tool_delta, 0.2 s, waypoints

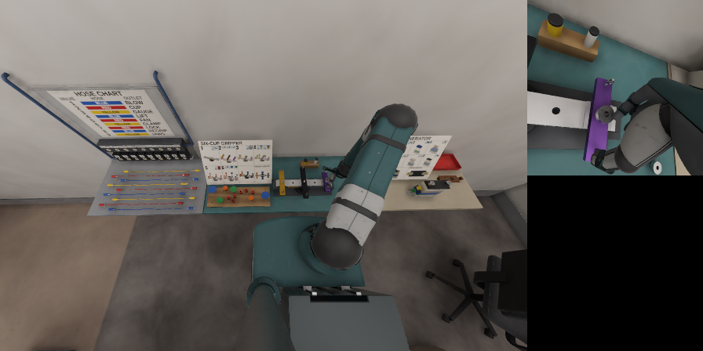R 384 922 444, -18 93 -31, 47 35 81, 33, tips 15 15 125, 14 83 125, 6 43 74. Head 0 62. Camera 1037, 0 88 47, 100 0 0

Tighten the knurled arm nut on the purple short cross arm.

R497486506500500501496t500500500i501492500m500500500
